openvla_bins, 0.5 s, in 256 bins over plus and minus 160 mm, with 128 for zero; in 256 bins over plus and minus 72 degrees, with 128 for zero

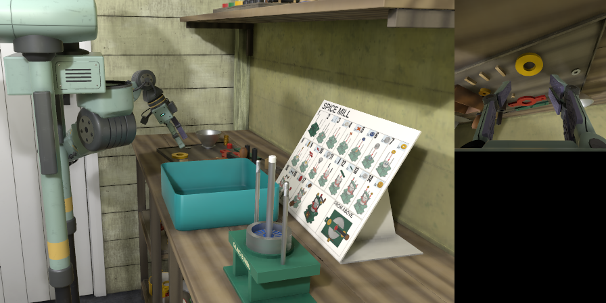R -165 -40 1627, 47 81 35, -11 -34 93, 71. Base. Camera 448, 1 -97 -25

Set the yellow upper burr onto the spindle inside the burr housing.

128 143 133 128 128 128 151 128 128 128
